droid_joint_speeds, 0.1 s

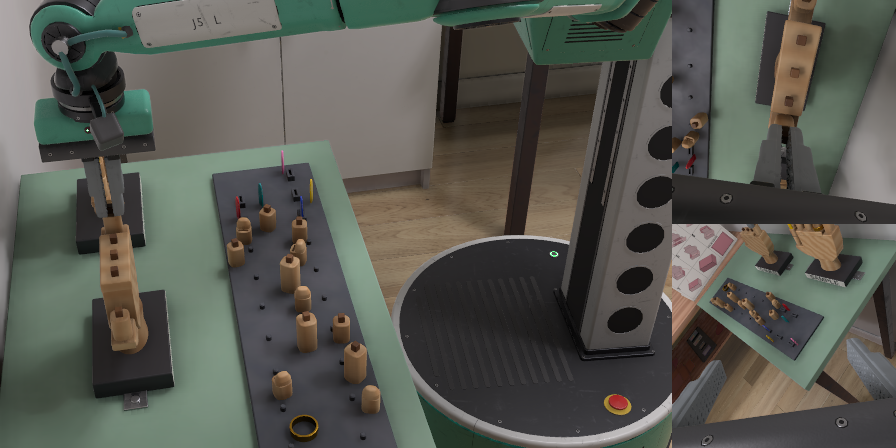R joints 89 44 -74 134 -104 50 -126, 454 7 262, 31 77 -55, 75 -56 -36, 110. L joints -57 133 43 71 118 -78 -72, 679 474 170, 1 0 -100, 99 10 1, 6. Torso joints 549. Base. Camera 516 1314 787, -7 -78 -62, -100 10 0

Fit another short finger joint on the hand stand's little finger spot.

[0.00, 0.00, 0.00, -0.01, 0.01, 0.00, -0.01, 0.00, 0.00, 0.00, 0.00, 0.00, 0.00, 0.00, 0.00, 1.00, -0.002, 0.000, 0.000, 0.00]
